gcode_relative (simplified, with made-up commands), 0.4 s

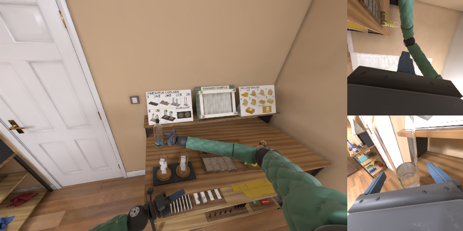R 906 -96 126, 66 71 -24, 73 -68 0, 110. L 412 -124 214, 22 -97 9, -10 7 99, 0. Base. Camera 150 -22 802, 83 -19 -52, -22 -97 0

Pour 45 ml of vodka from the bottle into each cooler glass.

T1 G91 G1 X31.0 Y34.5 Z0.3 A-0.1 B-0.2 C0.1 S70.0
T2 G91 G1 X0.3 Y1.3 Z0.1 A0.0 B0.0 C0.0 S0.3
